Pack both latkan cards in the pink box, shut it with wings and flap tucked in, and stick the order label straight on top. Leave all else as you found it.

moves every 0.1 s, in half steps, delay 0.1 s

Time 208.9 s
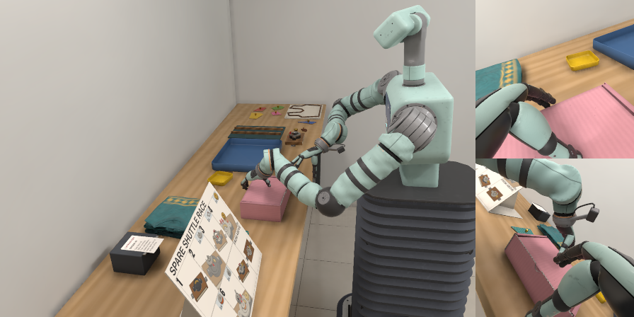C524 R551675605474594477406471485074t513497605i518582606m503585605e607639688 L507683604522586547597487478072t512501605i518418605m503414605e561656516

R458498597486526511500t500508499i500491499m500488500 L497440490494524509500t500497499i500506500m500506500
R457498595487526512500t500509500i500490500m500488500 L502456483492530513500i500507500m500505500
R455496592487526512500t500513500i500489500m500488500e543484523 L504466479494532515500t500498499i500507500m500506500
R456496591487526512500t500512500i500488500m500488500e536488518 L504472479494534512500t500495500i500507500m500506500
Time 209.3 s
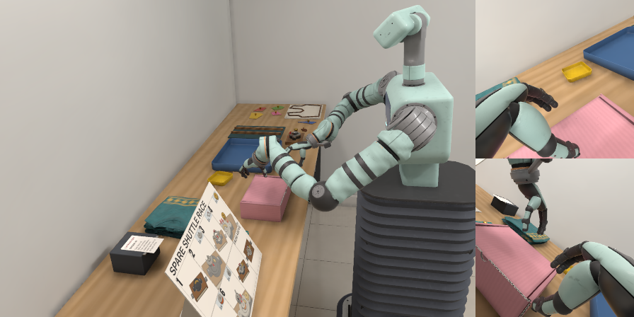C524 R541675627462589474408463507047t513510605i518569606m503570606e619634697 L506672602522589539592493462060t512496604i518426605m503420605e556650514

R456496591487526512500t500501500i500499500m500499500e531496511 L505474481494534512500t500494500i500506500m500505500
R457498593487526512500t500507499i500495499m500497499e525502506 L507476480492532513500t500494500i500506500m500505500
R456496594488526511500t500502500i500496500m500496500 L507474480492532513500t500495500i500505500m500505500
R456496594487528510500t500504500 L507474480494534512500t500495500i500505500m500505500
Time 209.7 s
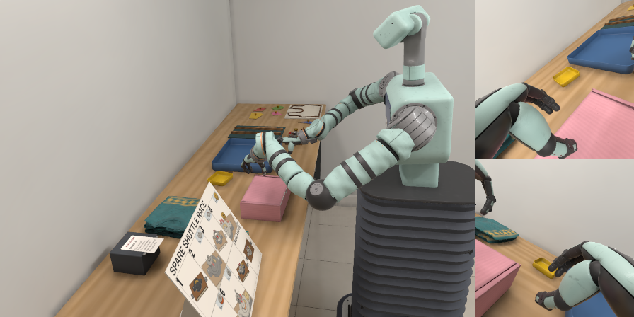C524 R530674648450582473415457529032t513518604i518562605m503564605e627632700 L507667597521593528580500440047t513490604i518434605m503427605e553646509

R456496591487528512500m500495500 L507474480494534512500i500505500m500505500
R456498591487526512500t500507499i500496499m500498499 L507474480492532513500t500496500m500505500
R456498591487526512500t500501500i500499500m500498500e497520490 L507474480492532513500t500496500i500504500m500505500
R457496593487528512500e490520487 L507476480492534513500t500496500i500504500m500505500
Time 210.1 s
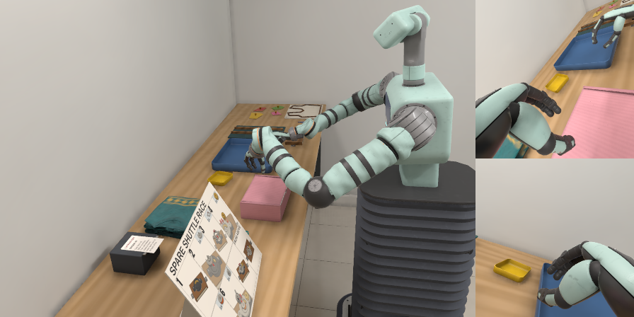C524 R520674669438575476426454549022t513523604i518557605m503558605e630635700 L508662593517597518562504422037t513486604i518439605m503433605e551642505

R459496591487528512500e486522485 L507476480492534513500t500497500i500504500m500505500
R466494594487528512500 L507474480493532510500t500496500i500504500m500504500
R474494595487530512500t500499500 L509474478493532510500i500503500m500505500
R495492596487530512500 L509474478492534513500t500496500i500504500m500504500
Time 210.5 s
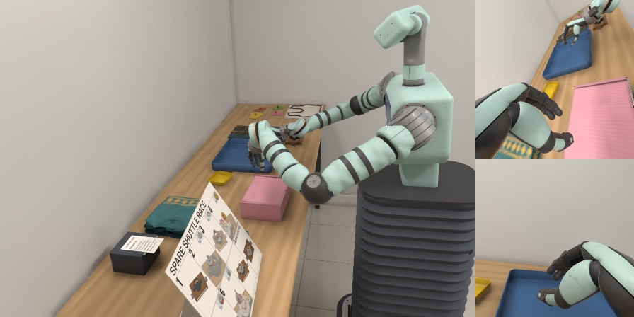C524 R511673691427566482442455568023t513522605i518557606m503557605e628638697 L509657588511599509540504408028t513482604i518444605m504438605e549637503

R519490594486528511500e516512498 L509474478492534513500t500496500m500504500e494486499
R520490560490518507500 L509474478492532513500i500504500m500504500
R510494520498508504500 L508476481494532512500t500496500i500504500m500504500
L505484486496522508500t500496500i500504500m500504500
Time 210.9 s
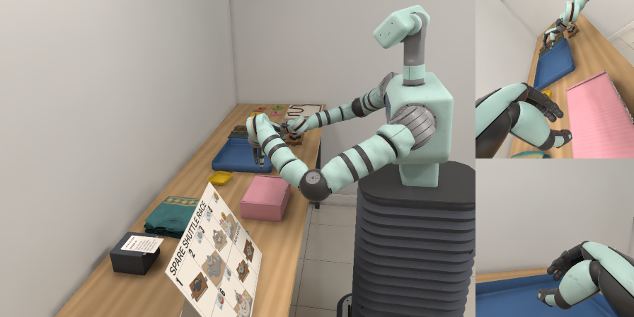C524 R513672708421560489457458580024t513521605i518557606m503557605e630641696 L511652584502600502515502401019t513478604i518448605m504443605e547634501

Lt500496500i500504500m500504500
Lt500496500i500504500m500504500
L503498498t500496500i500504500m500505500
Lt500496500i500504500m500505500
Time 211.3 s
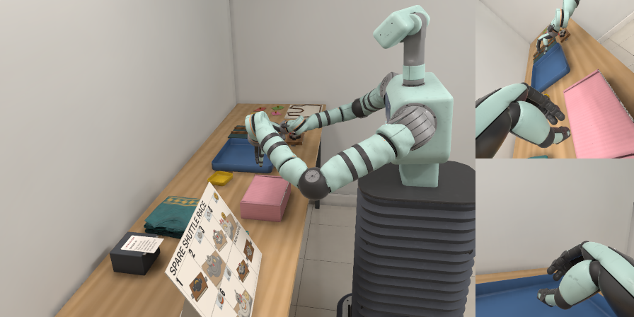C524 R513672708421560490457457580024t513521605i518557606m503557605e630641696 L511651583500600501508501400010t513473604i518452605m504448605e547632501

Lt500496500i500504500m500505500
Lt500496500i500504500m500505500
R502496496 Lt500496500m500505500
Lt500496500m500505500
